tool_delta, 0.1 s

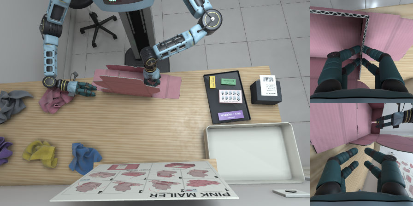R -431 932 342, 92 37 -11, 37 -93 -4, 13, tips 18 -15 131, 19 15 131, -19 15 131, -19 -15 131. L -93 942 384, -1 98 -18, 100 0 -7, 0, tips 17 5 129, 19 -7 126, -19 -7 131, -19 5 129. Base. Camera 1793, -8 96 27, 100 9 0

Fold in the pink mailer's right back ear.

R482499526499499503501t500500500i500500500m500500500r500500500 L499501508500501500500t500473480i501532476m501542461r501461466 B500500500
